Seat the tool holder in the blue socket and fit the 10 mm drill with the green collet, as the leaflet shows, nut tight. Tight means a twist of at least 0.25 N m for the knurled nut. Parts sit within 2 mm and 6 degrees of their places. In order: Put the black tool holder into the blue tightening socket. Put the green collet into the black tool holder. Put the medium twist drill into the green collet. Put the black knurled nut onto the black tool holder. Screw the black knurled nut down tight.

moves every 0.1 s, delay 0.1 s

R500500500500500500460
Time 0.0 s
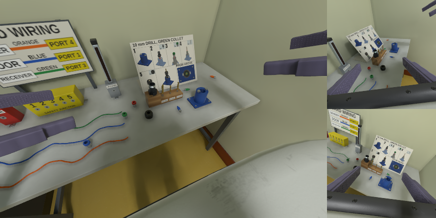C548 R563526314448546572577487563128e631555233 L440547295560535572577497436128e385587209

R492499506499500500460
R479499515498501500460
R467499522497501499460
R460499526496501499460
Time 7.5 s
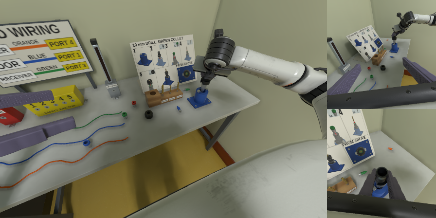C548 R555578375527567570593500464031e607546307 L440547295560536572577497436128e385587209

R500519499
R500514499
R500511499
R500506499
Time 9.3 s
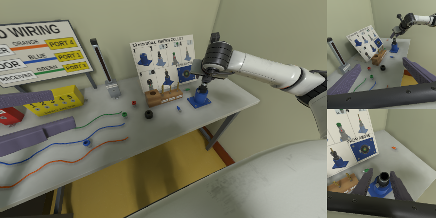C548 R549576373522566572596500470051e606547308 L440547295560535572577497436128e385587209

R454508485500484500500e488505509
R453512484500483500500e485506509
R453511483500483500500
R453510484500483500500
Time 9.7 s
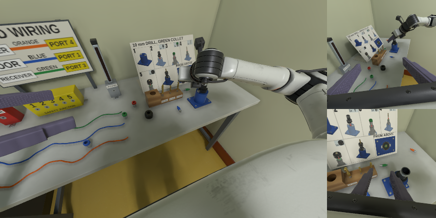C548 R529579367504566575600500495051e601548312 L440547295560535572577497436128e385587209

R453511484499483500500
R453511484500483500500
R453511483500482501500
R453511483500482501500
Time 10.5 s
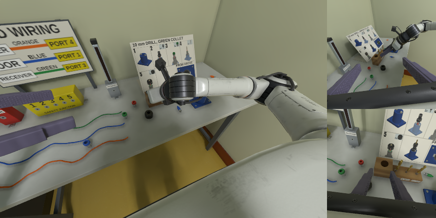C548 R487589352466566567589500546051e584555320 L440547295560536572577497436128e385587210

R454510483500483500500
R454511483499483500500e478505504
R457510484499484500500e480502504
R463508486500486501500e484501503
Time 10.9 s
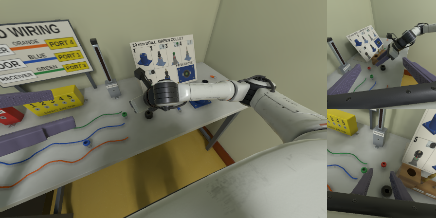C548 R466594344451567555574500567051e574559322 L440547295560536572577497436128e385587209

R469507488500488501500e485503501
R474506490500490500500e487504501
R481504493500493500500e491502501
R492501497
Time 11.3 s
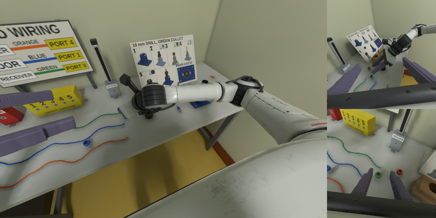C548 R453597339442567546562500578051e566560323 L440547295560535572577497436128e385587209

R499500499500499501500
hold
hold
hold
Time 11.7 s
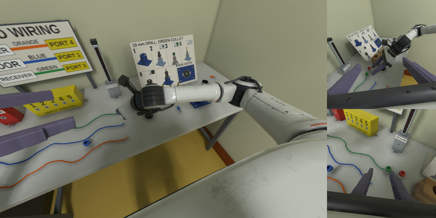C548 R452597339440566545561500580051e565560323 L440547295560535572577497436128e385587209

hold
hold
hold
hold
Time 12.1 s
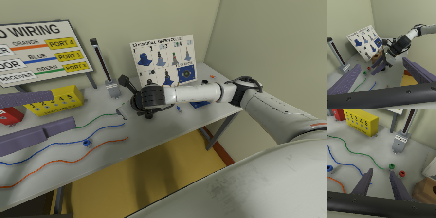C548 R452597339440566545561500580051e565560323 L440547295560535572577497436128e385587209

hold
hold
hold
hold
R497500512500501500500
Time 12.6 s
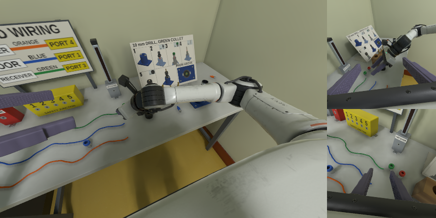C548 R452597339440566545561500579051e565560323 L440547295560535572577497436128e385587209

R493500525501503500500
R492500530501504501500
R493500530501503501500
R494500523500502501500
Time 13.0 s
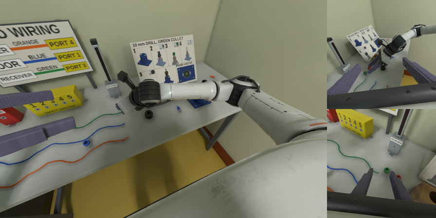C548 R449597348442566548564500577051e563560323 L440547295560535572577497436128e385587209

R496500516500502501500
R498499508
hold
hold
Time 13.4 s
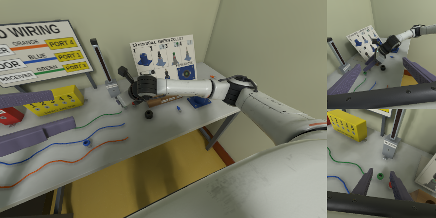C548 R448597355443565550566500575051e561560323 L440547295560535572577497436128e385587209

R500500500
R500502501
R497510503
R493518505
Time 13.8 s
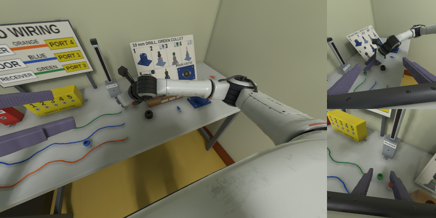C548 R447598356443565550566500575051e561560323 L440547295560535572577497436128e385587209

R491523507e492507498
R492523508
R494518506
R495514504
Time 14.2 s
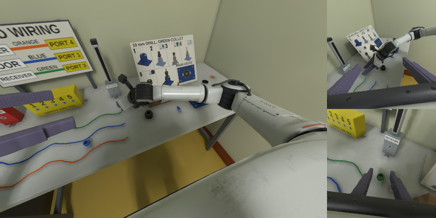C548 R444608359443565550566500575051e558563322 L440547295560536572577497436128e385587209

R497507502
R499502501
hold
R500500500500500500460
R500500500500500500460
R500500500500500500460
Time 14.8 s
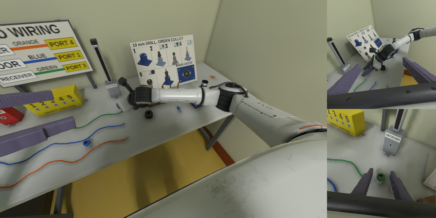C548 R443610360443565550566500575051e556565322 L440547295560535572577497436128e385587209

hold
R500500500500500500465
hold
hold
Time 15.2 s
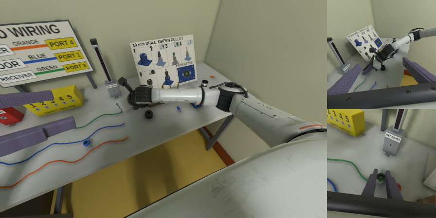C548 R443610360443565550566500575024e556565322 L440547295560535572577497436128e385587209

hold
R501484500
R504468500500501500500
R513461502500505500500
R525463504500509500500
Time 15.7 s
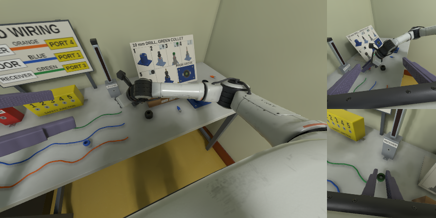C548 R444601360443565551567500574024e557562323 L440547295560535572577497436128e385587209

R538471506500512500500e520486503
R546478508500515500500e524486502
R549482509500516500500e525489500
R550482509500516499500e523493498
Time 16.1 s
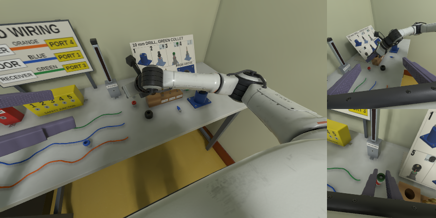C548 R461589362454565561580501560024e565556324 L440547295560535572577497436128e385587209

R551482508500517499500e522494497
R551483508500517500500e521491497
R550483508500517500500
R550483508500517500500
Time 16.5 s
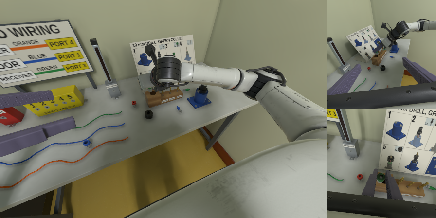C548 R484581366470565570592500538024e576552323 L440547295560535572577497436128e385587209

R551483508500517499500
R551483508500517499500
R551484508500517500500
R552486508500517500500
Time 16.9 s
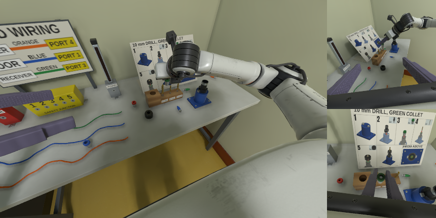C548 R506573369489565575599500514024e585549320 L440547295560535572577497436128e385587209

R552490508500517500500e522490491
R553493508500516500500
R553497508500516500500
R553501508499516499500
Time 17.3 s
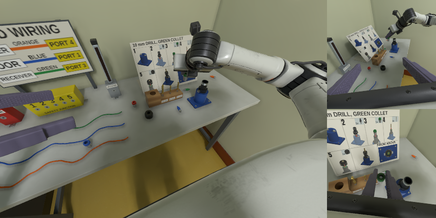C548 R530569373508565576599501490024e595545316 L440547295560535572577497436128e385587209

R550505507500515499500
R546506506500513500500
R535505505500510500500
R523503503500507500500
